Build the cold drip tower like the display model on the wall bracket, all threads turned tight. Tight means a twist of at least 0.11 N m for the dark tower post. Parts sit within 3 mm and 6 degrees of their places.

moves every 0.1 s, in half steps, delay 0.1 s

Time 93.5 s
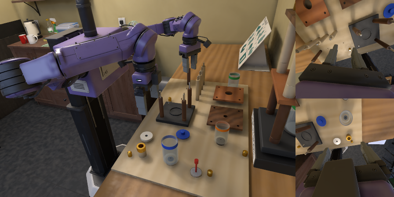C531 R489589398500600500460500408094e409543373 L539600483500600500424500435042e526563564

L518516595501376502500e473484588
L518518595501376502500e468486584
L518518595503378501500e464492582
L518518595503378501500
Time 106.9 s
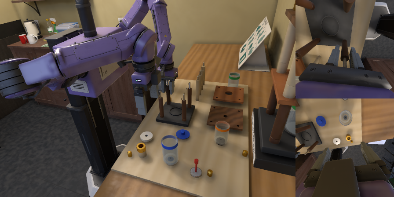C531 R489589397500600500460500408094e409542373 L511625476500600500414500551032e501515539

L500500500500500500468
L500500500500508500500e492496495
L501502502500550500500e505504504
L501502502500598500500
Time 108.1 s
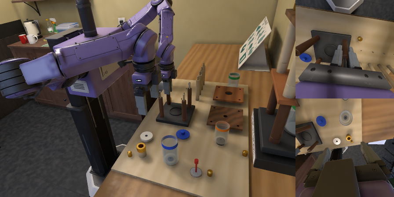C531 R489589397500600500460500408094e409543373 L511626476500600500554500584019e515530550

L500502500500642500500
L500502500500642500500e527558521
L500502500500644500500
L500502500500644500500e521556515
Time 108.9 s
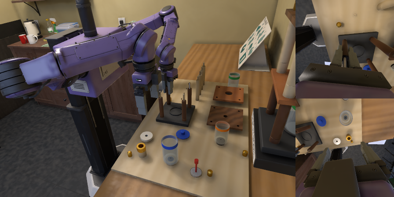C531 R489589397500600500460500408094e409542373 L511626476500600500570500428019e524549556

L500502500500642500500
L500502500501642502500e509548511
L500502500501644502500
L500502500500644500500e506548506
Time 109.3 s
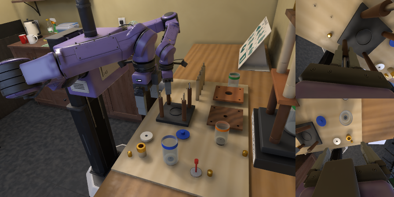C531 R489589397500600500460500408094e409542373 L511626476500600500487500401019e526557558

L500502500500644500500
L500502500500644500500e503548505
L500502500501644502500
L500502500500644500500e499552503
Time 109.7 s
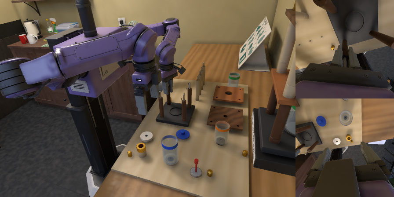C531 R489589397500600500460500408094e409542373 L511626476500600500414500448019e527565559

L500502500500644500500e499556503
L500502500500634500500e497556499
L500502500500592500500
L500502500500546500500
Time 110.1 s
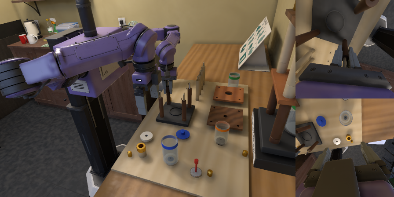C531 R489589397500600500460500408094e409542373 L511626477500600500406500534019e527574559

hold
hold
hold
L500502500499500503513
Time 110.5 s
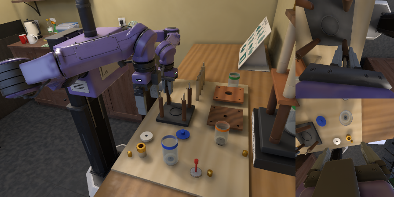C531 R489589397500600500460500408094e409542373 L511626477500600500415500552019e526577559

L500502500499490503500
L500502500501448502500e501488497
L500498500500402500500
L499498498500370500500e503460501
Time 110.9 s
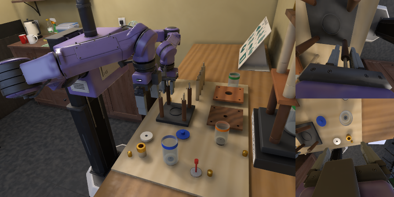C531 R489589398500600500460500408094e409542373 L511626477499600500407499537032e526576559

L500498500500358500500e503458501
L500500500502356499500
L500498500502356499500e500458496
L500500500500358500500
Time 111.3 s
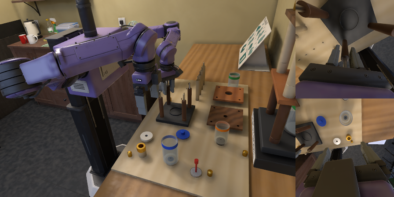C531 R489589397500600500460500408094e409542373 L511626476500600500412500452032e527569559

L498500501500358500500e497460499
L500500500500356500500
L500500500501356502500e495458496
L500498500501356502500
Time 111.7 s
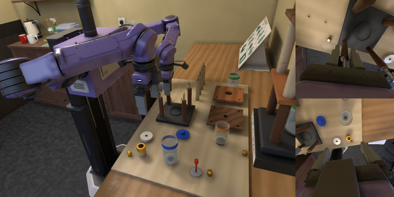C531 R489589397500600500460500408094e409542373 L511626476500600500483500401032e526561558

L500498500501358502500e492458491
L500500500502358499500
L500500500502356499500e489456490
L500500500502356499500
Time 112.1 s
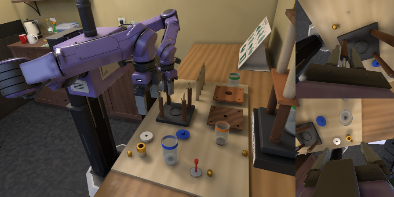C531 R489589397500600500460500408094e409542373 L511626476499600500566500425032e525552557

L500500500500356500500e486456490
L500498500500358500500
L499498503501356502500e483452487
L498498501501356502500
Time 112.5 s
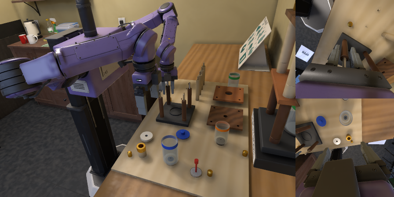C531 R489589397500600500460500408094e409542373 L511626476500600500600500506032e522544555

L500500500501356502500e477452482
L500500500502358499500
L500500500502358499500e469450477
L500498500502358499500
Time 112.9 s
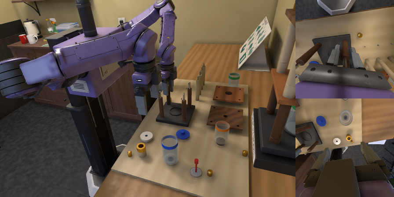C531 R489589397500600500460500408094e409542373 L511626476499600500558500582032e518534551

L500500500500356500500e464450473
L501500502500356500500
L500500500500356500500e454450468
L500498500500358500500
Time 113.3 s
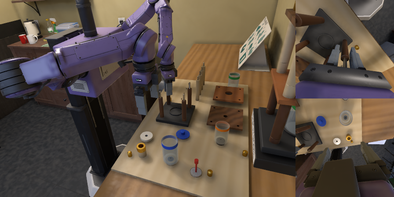C531 R489589397500600500460500408094e409542373 L511626476499600500472500596032e511524546

L500498500500366500500e435448454
L500498500500408500500
L500500500500454500500
hold
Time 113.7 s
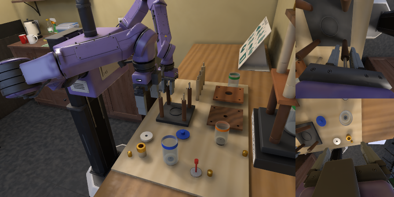C531 R489589397500600500460500408094e409542373 L511626476499600500415500553032e501515538

hold
hold
L501498502502502499468e490494492
L499498503501508497500e484490489
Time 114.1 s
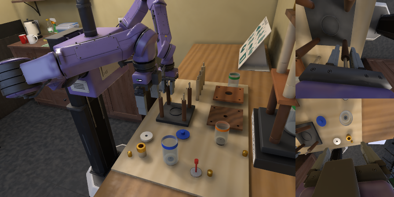C531 R489589398500600500460500408094e409542373 L511626476499600500414500550032e500515538

L498498501501548497500
L500498500500592500500
L500498500500624500500
L500498500500634500500e554540539
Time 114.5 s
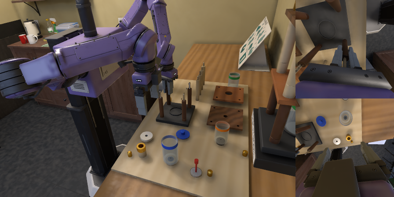C531 R489589397500600500460500408094e409542373 L511626477500600500436500577019e500515538

L500498500500636500500
L500498500501634502500e555552541
L498498501501634502500
L498498501501634502500e546556535
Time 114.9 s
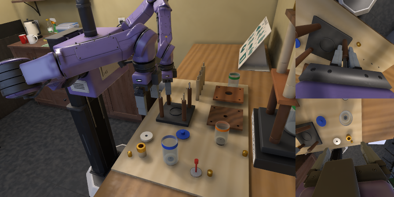C531 R489589397500600500460500408094e409542373 L511626476501600500516500599019e509522545

L498498501501634502500
L499498503501634502500e537556529
L499498503501634502500
L499498503501634502500e530554521
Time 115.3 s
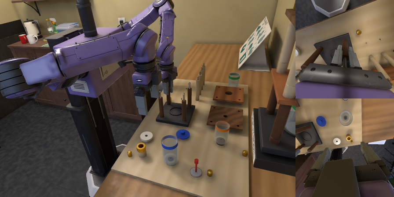C531 R489589397500600500460500408094e409542373 L511626476500600500584500554019e517532551

L501498502501634502500
L501498502500634500500e522552517
L501498502500636500500
L501498502500636500500e517550515
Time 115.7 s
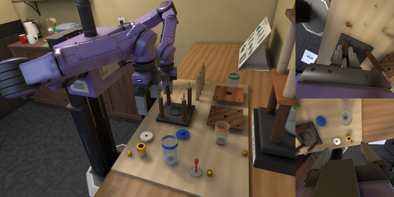C531 R489589397500600500460500408094e409542373 L511626476500600500596500473019e521541554

L501498502500636500500
L501498502500634500500e514548510
L501498502500634500500
L501498502501634502500e511546510
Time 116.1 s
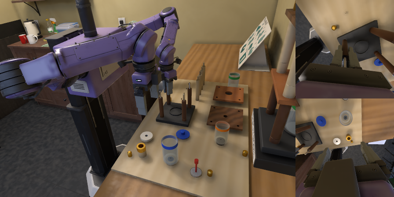C531 R489589397500600500460500408094e409542373 L511626476501600500543500410019e524550556

L501498502501634502500
L501498502501634502500e508544509
L501498502501636502500
L501498502501636502500e505542504
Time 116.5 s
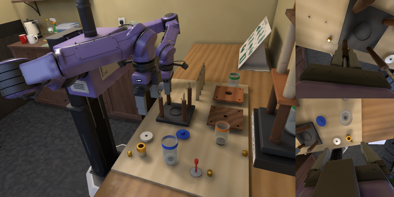C531 R489589397500600500460500408094e409542373 L511626477501600500461500408019e526558558

L500498500501636502500
L500498500501634502500e503542501
L500498500500634500500
Re502500499 L500498500500634500500e501542502
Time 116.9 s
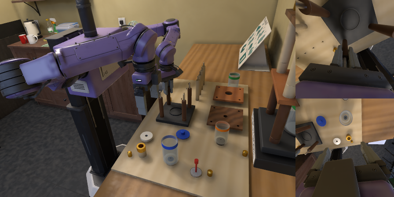C531 R489589397500600500460500408094e409543373 L511626477500600500405500468019e527565559

L500498500500628500500e499552498
L500498500500616500500
L500498500500592500500
L500498500500568500500
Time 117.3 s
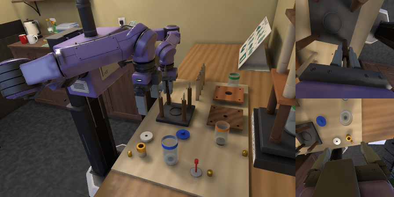C531 R489589397500600500460500408094e409543373 L511626477500600500410500543019e527574559

L500498500500538500500
L500498500500518500500
Le499508498
hold
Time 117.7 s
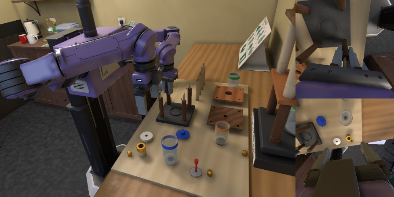C531 R489589397500600500460500408094e409543373 L511626477500600500422500562019e526576559

hold
hold
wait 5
L499496498500526500500
L496496498500552500500e489568490
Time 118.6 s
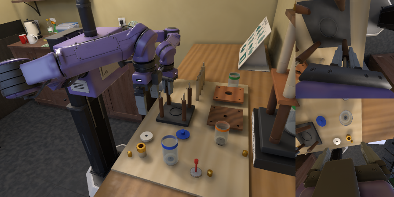C531 R489589397500600500460500408094e409543373 L511626477500600500422500563019e526577559

L498496497500554500500e483598487
L499498498499532503500
L499498498
hold
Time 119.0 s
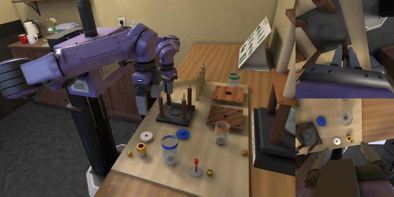C531 R489589398500600500460500408094e409543373 L511626477500600500441500581019e524589557

hold
L499498498500500500540
L499498498500500500540
L500500500500500500540
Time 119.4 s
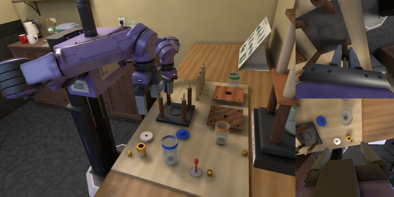C531 R489589398500600500460500408094e409543373 L511626476500600500442500581036e524589557

L498500501500500500521
hold
hold
L500500500
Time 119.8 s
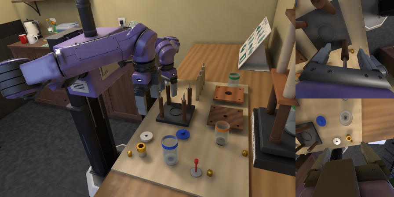C531 R489589398500600500460500408094e409543373 L511626476500600500442500581080e524589557

L500486500
L500462500
L501426502e512448492
L501394502e515424493
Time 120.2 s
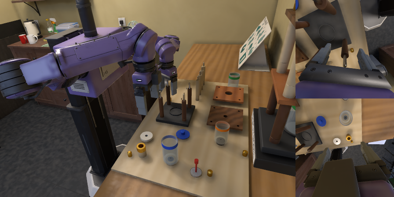C531 R489589397500600500460500408094e409543373 L511622476500600500442500581080e525587557

L518390505500488500500e512418500
L546410516501468497500
L582446528498444494500
L610480539496426493500
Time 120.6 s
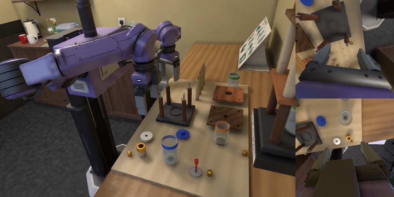C531 R489589397500600500460500408094e409543373 L516604478501600500433501574080e527574557

L628500544495414492500
L632508547495410492500e493498549
L633508546494410490500e495502541
Re499502498 L632510547491410489500e493506533
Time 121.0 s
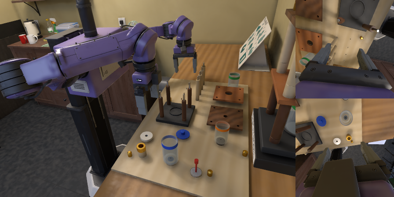C531 R489589398500600500460500408094e409543373 L538603486506600499405506529080e526569567

L633510546489410490500e494502528
L633510546487410491500e494504520
L633510546487410491500e499504506
L633510546486410490500e500502500
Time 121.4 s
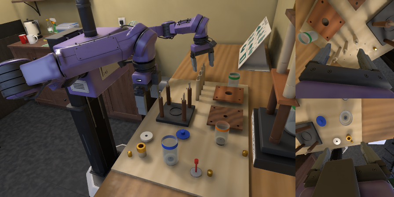C531 R489589397500600500460500408094e409543373 L562605495512599498404511473080e525570572

L633510546485410491500e500504496
L633510546482410490500e503502486
L632512544480412491500e506500475
L631516545480412491500e506502465
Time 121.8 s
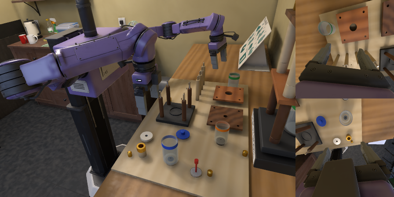C531 R489589398500600500460500408094e409543373 L589607505519598497440509420080e525570569

L620534540480420491500e508510460
L602564534483432492500
L572580523488452493500
L539578513495474496500
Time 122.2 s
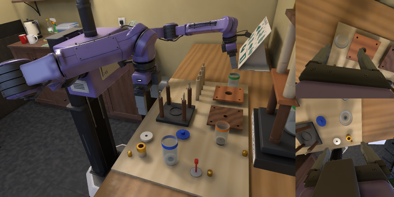C531 R489589397500600500460500408094e409543373 L607614511524597496478501403080e526571563

L515556502498490497500
hold
hold
hold
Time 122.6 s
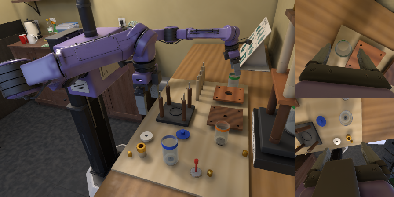C531 R489589397500600500460500408094e409543373 L610623512526597496485500401080e526575561

hold
hold
hold
L500502500
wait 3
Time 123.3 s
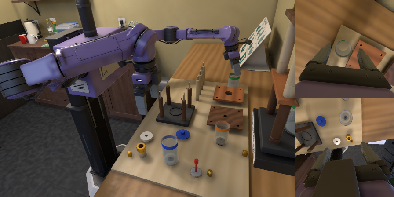C531 R489589397500600500460500408094e409543373 L610624512526597496485500401080e526575561

L498520501
L498540504
L496556505e498528504
L499552503
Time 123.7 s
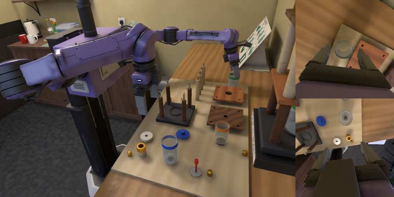C531 R489589397500600500460500408094e409543373 L610628513526597496485500401080e526576561

L498536501
L500516500
hold
hold
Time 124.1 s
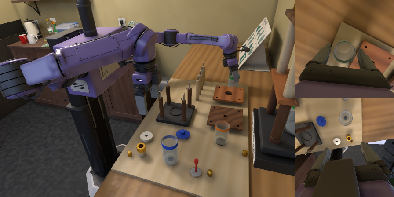C531 R489589397500600500460500408094e409543373 L610634513526597496485500401080e526580562

hold
L500500500498500501473
hold
hold
hold
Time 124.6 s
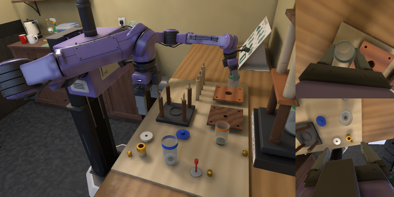C531 R489589397500600500460500408094e409543373 L610634513525597496485500401057e526580562

L500496500
L498474501500500500495
L496446500
L476410503
L456388505e497466544
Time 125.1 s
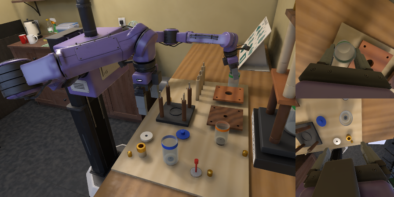C531 R489589397500600500460500408094e409543373 L610630513525597496485500401057e526578562

L435378506500498500500
L422382500501496502500
L408396483501492502500
L399412460501488502500
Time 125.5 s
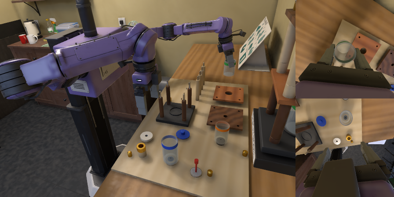C531 R489589398500600500460500408094e409543373 L600610513526596496486500401057e525571572

L391430441499484503500e498464504
L388444432499480503500e501462487
L385456424499480503500e504462473
L386460421501478502500e504454465
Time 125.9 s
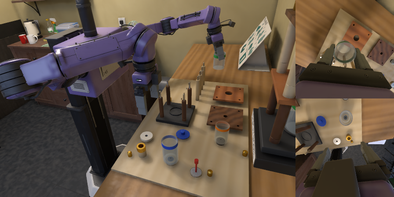C531 R489589397500600500460500408094e409543373 L581596504526597498495499400057e524564574

L386462418501478502500e503450453
L386464418501478502500e501444445
L385464417501478502500e497444440
L386464418501478502500
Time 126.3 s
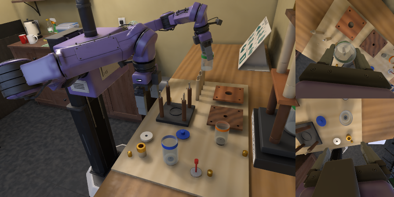C531 R489589398500600500460500408094e409543373 L561589490525597502509500400057e524555567

L386466418500478500500
L386470418500478500500
L386486418500478500500e478448417
L387510420500478500500e477464415
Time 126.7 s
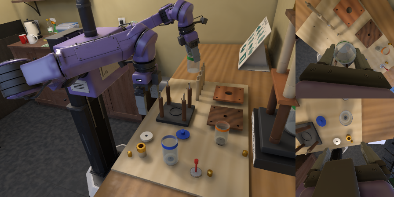C531 R489589397500600500460500408094e409543373 L541583475525597506523500403057e522543554

L404550431500480500500e487492423
L421586443500484500500e494516435
L449616464498490501500e509546454
L471632481e517564470
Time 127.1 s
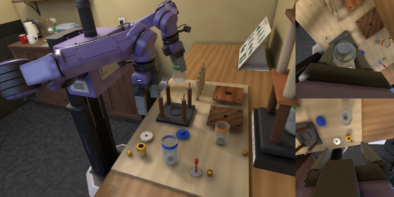C531 R489589397500600500460500408094e409543373 L523590461524597510535501406057e519540539

L488640493498498501500e521576482
L496638498e520576490
L498616501e515566493
L498586501e510552496
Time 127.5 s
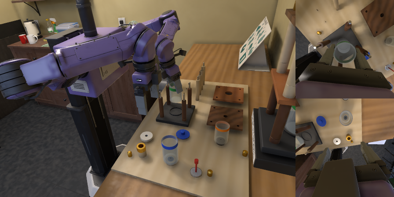C531 R489589398500600500460500408094e409543373 L519614458524597510538500407057e522552535

L498548501
hold
L501504502
hold
